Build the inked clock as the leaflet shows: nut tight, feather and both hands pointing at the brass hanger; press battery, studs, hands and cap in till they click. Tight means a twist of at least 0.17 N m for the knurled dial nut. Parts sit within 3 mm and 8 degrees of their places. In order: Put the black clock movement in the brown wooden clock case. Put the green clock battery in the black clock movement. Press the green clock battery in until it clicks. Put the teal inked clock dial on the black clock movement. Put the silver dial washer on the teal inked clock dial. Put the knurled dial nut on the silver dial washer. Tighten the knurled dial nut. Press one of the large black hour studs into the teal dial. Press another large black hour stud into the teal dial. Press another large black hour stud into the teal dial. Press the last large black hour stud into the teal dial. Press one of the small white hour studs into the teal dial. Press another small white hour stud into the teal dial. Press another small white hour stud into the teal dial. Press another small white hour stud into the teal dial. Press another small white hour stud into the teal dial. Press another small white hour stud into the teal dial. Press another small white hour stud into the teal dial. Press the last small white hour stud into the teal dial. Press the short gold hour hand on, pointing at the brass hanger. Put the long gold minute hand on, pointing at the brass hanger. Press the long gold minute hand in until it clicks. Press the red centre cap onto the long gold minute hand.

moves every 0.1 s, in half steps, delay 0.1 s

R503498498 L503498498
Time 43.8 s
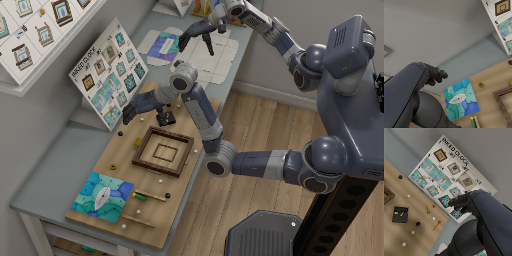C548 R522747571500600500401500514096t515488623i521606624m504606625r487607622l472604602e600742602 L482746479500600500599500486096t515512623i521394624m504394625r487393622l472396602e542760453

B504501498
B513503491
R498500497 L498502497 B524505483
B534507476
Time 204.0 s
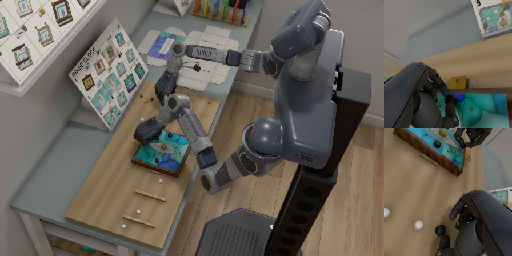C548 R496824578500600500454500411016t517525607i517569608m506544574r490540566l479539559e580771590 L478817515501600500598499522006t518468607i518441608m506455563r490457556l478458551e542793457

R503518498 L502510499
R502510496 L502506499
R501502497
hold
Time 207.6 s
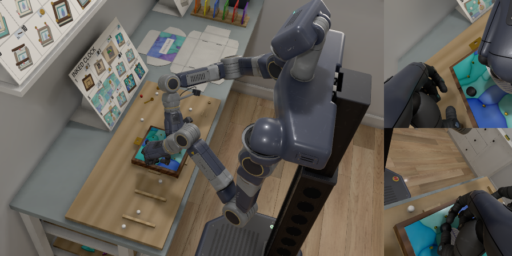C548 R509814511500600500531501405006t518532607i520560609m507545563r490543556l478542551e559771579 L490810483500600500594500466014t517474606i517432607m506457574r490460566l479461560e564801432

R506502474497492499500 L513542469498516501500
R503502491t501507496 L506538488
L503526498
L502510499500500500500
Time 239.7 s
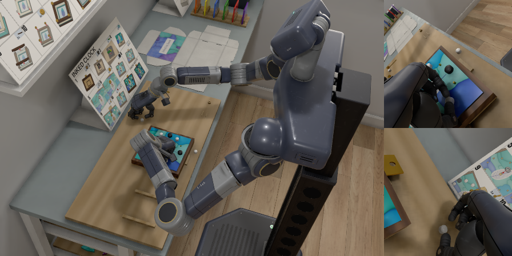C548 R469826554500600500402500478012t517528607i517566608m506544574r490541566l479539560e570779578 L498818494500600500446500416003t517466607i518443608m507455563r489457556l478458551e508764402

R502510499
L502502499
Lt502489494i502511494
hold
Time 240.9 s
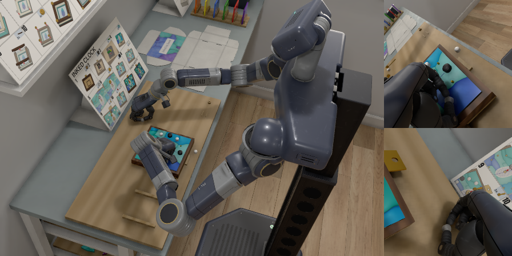C548 R470828553500600500402500478003t517533607i519558608m506544574r490541566l479539560e571780577 L498820494500600501447501415003t517466606i518442607m507455563r489457556l478458551e509766403

Rt501502498i501496498m500500498r500500499l500500498
Rt501503498i501495498r500500498
Rm500500497r500500497l500500498
Ri500495498l500501498
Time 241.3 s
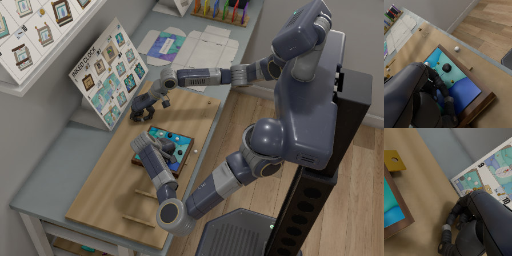C548 R470828554500600500402500478002t518533606i519558608m506544572r490541564l479539558e570780577 L498820495500600501447501415003t517466606i518442607m507455563r489457556l478458551e509766403

Rt500505498i500494497m500500498r500500498
Rt500506498i501493497m500500498l501501498
R498502501
Rt500507497i501492496m500500498r500501498
hold
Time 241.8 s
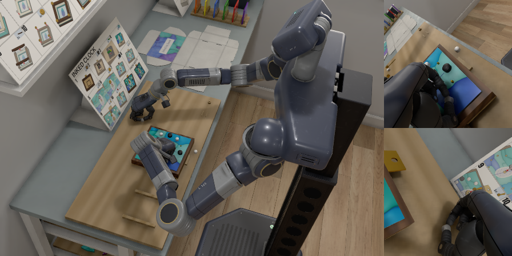C548 R469828554500600500402500478002t518533607i518557608m506544569r490541561l479540555e570780577 L498820495500600501447501415003t517466606i519442607m507455563r489457556l478458551e509766403

Rt501509496i502491495m500500498r500501498l500500498
Rm500500498r499501498
R501492502t500510495i502490494m500501497r499501498 L502514499t501493497i501507497
R500476500i502489494r500501498l500501498 L502506499t499500500i500501500
R502456496500502500500m500501498r500501498e495486513 L502502499t500502500i500499500
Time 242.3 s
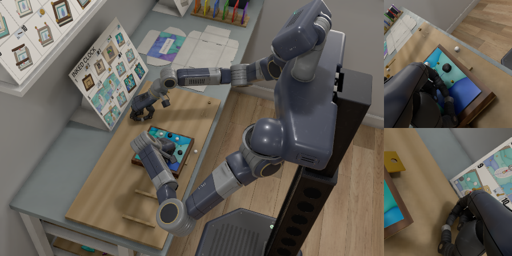C548 R469827554500600500402500478002t518533607i518557608m506545565r490542558l479540553e570780578 L498820494500600501447500415003t517466606i518442607m507455563r489457556l478458551e509766403

R506440488500508500500m500500498r500501498e495484513 Lt500504501i500497500
R517442469500520500500i502490494 L502500499t500505501i500496501
R529458443500538500500t501509495i501490494l500500499 L502494499t500503500i499496500
R537476423500550500500i500491494 L503484498i499496500m500501504r500501502l500501501
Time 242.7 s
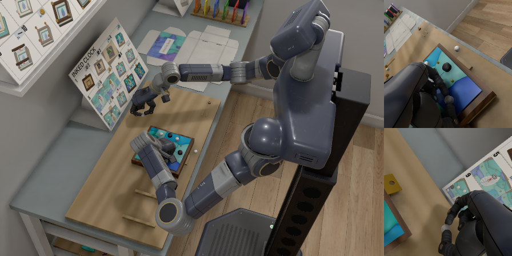C548 R472815549500600500401500490002t517534607i521557609m506545563r490543557l478541552e570778579 L497820495500600500447500416009t517471606i518439607m507455563r489457556l478458551e509766403

R538490415502556499500t502508496r500500499 L503472498i499497500m500502507r500502506l501502505
R538500418502554499500t501508496 L497462492500492500500m500502507r500501505l500501503
R536502426500548500500 L491454480500478500500t500500501m500500506l501501505e504480471
R529502441500538500500 L485462464500464500500r500500502l501501504
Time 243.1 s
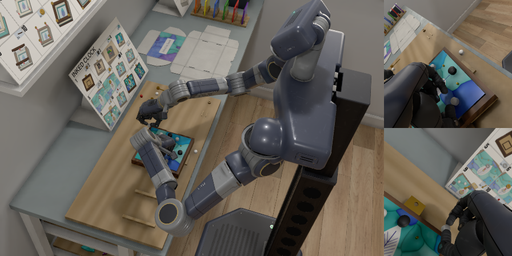C548 R480813532500600500405500530002t518533607i518557608m506545563r490543556l478541551e567784569 L497814493500600500451500413010t517471606i518435607m507457570r490459561l478460555e508764402

R520504459500526500500 L481482452500454500500m500500503
R512504479500516500500 L480494446500448500500r500500502l500501502
Re489496498 L478498447500446500500r500500502e552506445
R502502499 L476500448500446500500r500500502l500500501e551502450
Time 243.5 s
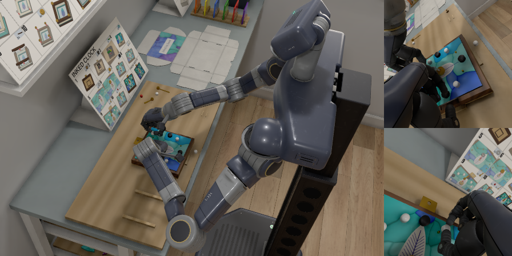C548 R483814524499600500411499547002t518533607i518557608m506545563r490543556l478541551e564786562 L492810482500600500485500401010t517471607i518435607m507457574r490459563l478461559e516763389

R501500502 L476500448500446500500
L479500449500446500500r500500501
L479498449498446501500r500501501
L478498447498446501500
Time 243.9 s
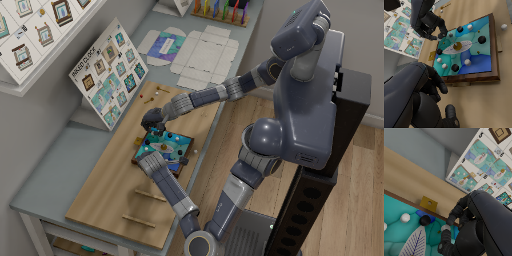C548 R483814524500600500411500546002t518533607i518557608m506545563r490543556l478541551e563786563 L487810471500600500526500404010t517471607i518435607m507457574r490459565l478461559e529765379

L476500448500446500500
L480500453500450500500
L483498458498456501500
L487498467497466499500e521508495
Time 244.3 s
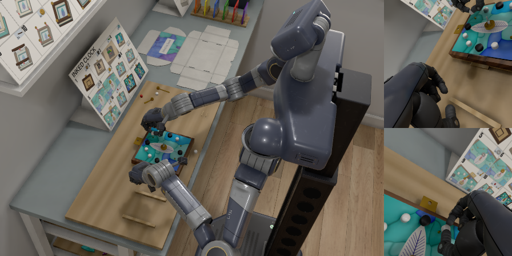C548 R483814524500600500411500546002t518533607i518557608m506545563r490543556l478541551e563786563 L482810460500600500562501421010t517471607i518435607m507457574r490460566l478461559e540768375

L491500477499476498500e510504498
L495500486500486500500
hold
hold
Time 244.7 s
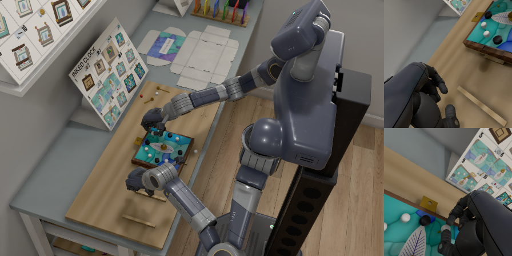C548 R483814524500600500411500546002t518533607i518557608m506545563r490543556l478541551e563786563 L480810455500600500574500432010t517471607i518435607m507457574r490460566l478461559e544770375

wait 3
R504500499
L504498502
hold
hold
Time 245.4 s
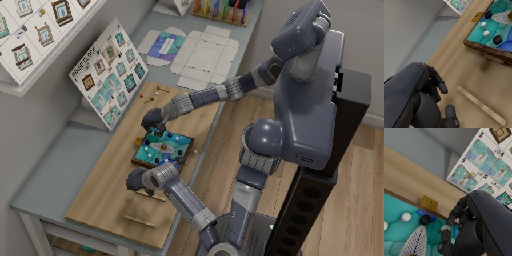C548 R483814524500600500411500546002t518533607i518557608m506545563r490543556l478541551e563786563 L480810455500600500573500432010t517471607i518435607m507457574r490460566l478461559e544770375

hold
R501510502
R502518503
R504518502
R503516501
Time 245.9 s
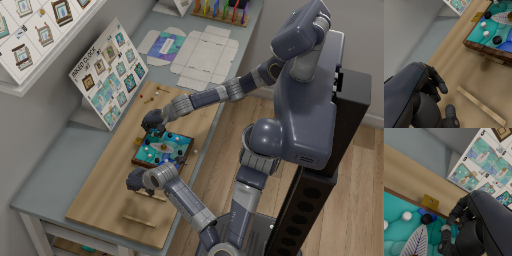C548 R483816524500600500411500546002t518533607i518557608m506545563r490543556l478541551e564787563 L480810455500600500573500432010t517471607i518435607m507457574r490460566l478461559e544770375

R503514501t499508496
R501510502
R503506501
R503502501
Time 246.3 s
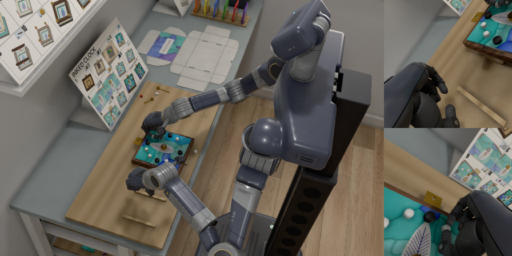C548 R483819524500600500411500546002t518533607i518557608m506545563r490543556l478541551e566788562 L480810455500600500573500432010t517471607i518435607m507457574r490460566l478461559e544770375

hold
hold
R503504501t500512494i503487492
R503508501t500513493i503486491
R503512501
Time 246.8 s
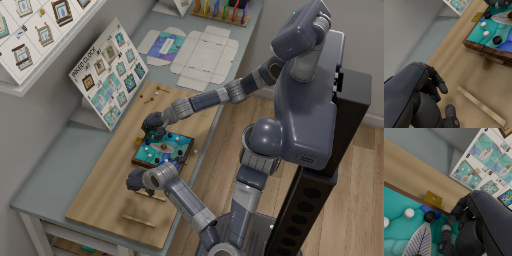C548 R483820524499600500411499546002t518533607i518557608m506545563r490543556l478541551e566788562 L480810455500600500573500432010t517471607i518435607m507457574r490460566l478461559e544770375

R503516501
R503518501501500497500
R503520501
R503520501
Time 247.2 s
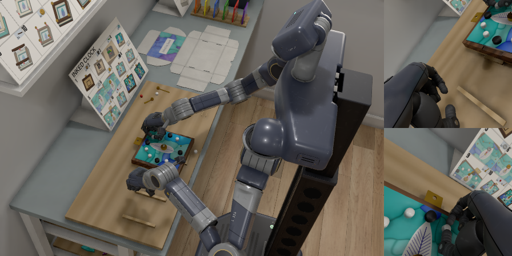C548 R483820524499600500411499546002t518534606i519557608m506545563r490543556l478541551e566788562 L480810455500600500573500432010t517471607i518435607m507457574r490460566l478461559e544770375

Rt501513493i503486492
L498500501
hold
R503516501t501510496i502489495
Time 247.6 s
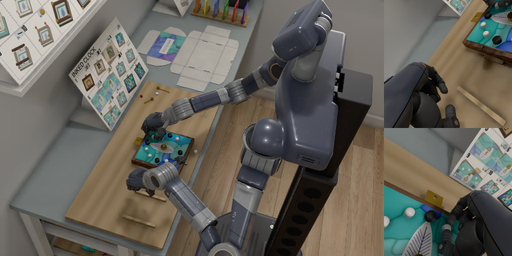C548 R483820524499600500411499546002t518534606i518558607m506545563r490543556l478541551e566788562 L480810455500600500573500432010t517471607i518435607m507457574r490460566l478461559e544770375

R503510501t500504499i501496499
R503502501t500499500i500501500
Rt500497500i500502500
R503500501t499496500i499504500
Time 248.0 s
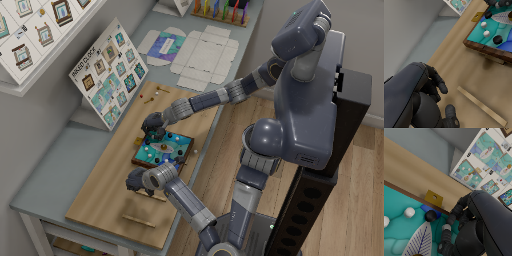C548 R483820524500600500411500546003t518533606i519558607m506545563r490543556l478541551e566788562 L480810455500600500573500432010t517471607i518435607m507457574r490460566l478461559e544770375

R503496501t499495500i499505500
R503490501t499496500i499506500m500499505r500498504l500500503
R501478502t500499501m500498507r500499504l500499503
R501468509500498500500t500500501m500499507r500498507l501498506
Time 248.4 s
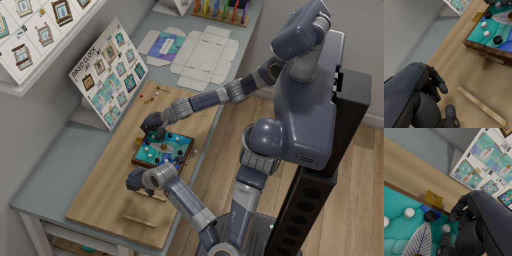C548 R484819524500600500411500546011t517527606i518564608m506544566r490542558l478541552e566788562 L480810455500600500573500432010t517471607i518435607m507457574r490460566l478461559e544770375

R502468535500494500500i500501500m500500506r500500504l501499503e505490525
R501476565500490500500r500500503e526492538
R502486584498484501500m500501503r500500502l500500502e542496539
R501494597498482501500r500500502e549498539
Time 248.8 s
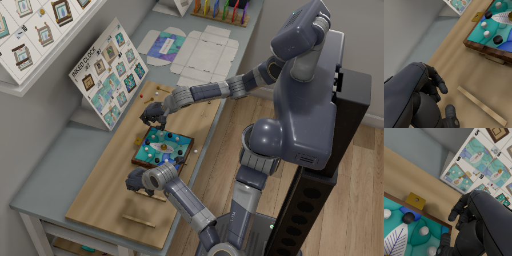C548 R483813534500600500409500541012t518528606i517566608m506543573r490541563l479540556e567786566 L480810455500600500573500432010t517471607i518435607m507457574r490460566l478461559e544770375

R502498601500482500500m500500501e547496536
R502498601500482500500r500499501l500500502e543492534
R501498599500484500500r500499501e537488533
R501500599500484500500l501500501e531484534
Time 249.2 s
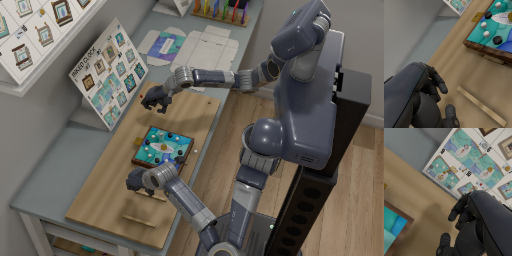C548 R483813556500600500404500528012t518528606i518566608m506543574r490541565l478539559e578785575 L480810455500600500573500432010t517471607i518435607m507457574r490460566l478461559e544770375

R502500601501482502500e526480533
R502500601501482502500e522478531
R502498598500482500500e514474531
R502500594500484500500e508474529
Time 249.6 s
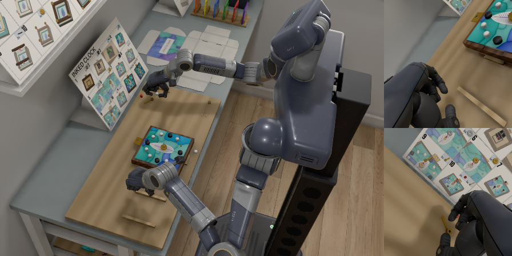C548 R483813578500600500401500514012t518528606i518566608m506543574r490540566l479539560e584781582 L480810455500600500573500432010t517471607i518435607m507457574r490460566l478461559e544770375

R501510582500486500500e503478522
R501522565501488502500
R501528536
R502526510500498500500
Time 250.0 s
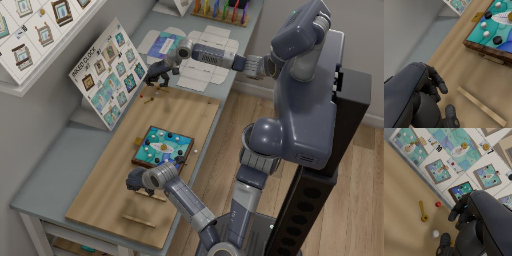C548 R483817595500600500400500505012t518528606i518566608m507543574r490540566l479539560e585776587 L480810455500600500573500432010t517471607i518435607m507457574r490460566l478461559e544770375

R502514499
hold
hold
hold
hold
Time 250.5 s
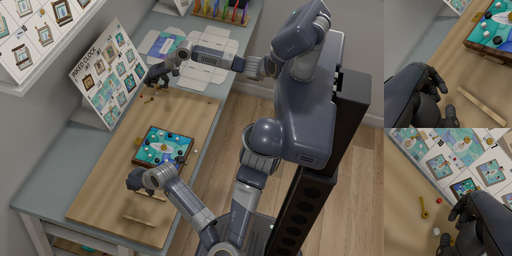C548 R483819595500600500400500504012t518528606i518566608m506543574r490540566l479539560e585777586 L480810455500600500573500432010t517471607i518435607m507457574r490460566l478461559e544770375

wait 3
R502512496
R502524496
R501530497
R502528499
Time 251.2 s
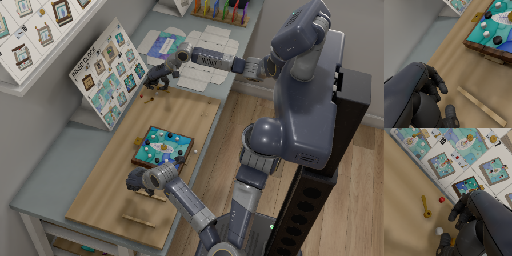C548 R483822595500600500400500504012t518528606i518566608m507543574r490540566l479539560e585778585 L480810455500600500573500432010t517471607i518435607m507457574r490460566l478461559e544770375

R502524499
R502520499
R502510499
R502502499
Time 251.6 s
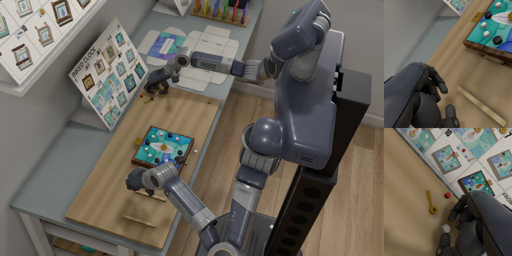C548 R483828595500600500400500504012t518528606i518566608m506543574r490540566l479539560e585780583 L480810455500600500573500432010t517471607i518435607m507457574r490460566l478461559e544770375

hold
hold
Rt500504500i500496500
Rt500505500i500495500
Ri501495500
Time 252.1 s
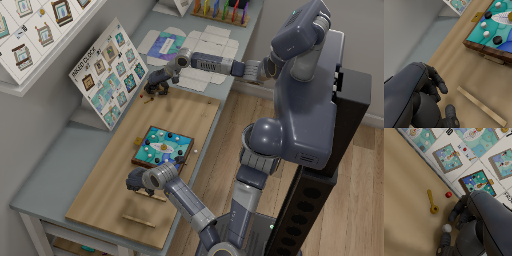C548 R483828595500600500400500504009t518530606i518564608m507543574r490540566l479539560e585780583 L480810455500600500573500432010t517471607i518435607m507457574r490460566l478461559e544770375

Ri501495500
Rt500501500i501495500
Rt500502500
Rt500500499i500498499
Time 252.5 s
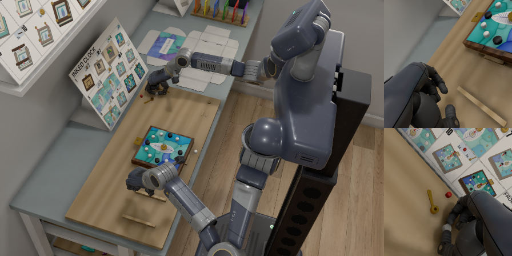C548 R482828595500600500400500504003t518533607i519558608m507543574r490540566l479539560e585780583 L480810455500600500573500432010t517471607i518435607m507457574r490460566l478461559e544770375

Rt501505497i501494497m500500498r500500498l500500498
Rt501510494i502490494m500500497r500500497
Rm500500497r500500497l500500497
Rt501512495i502489494m500500497r500500497
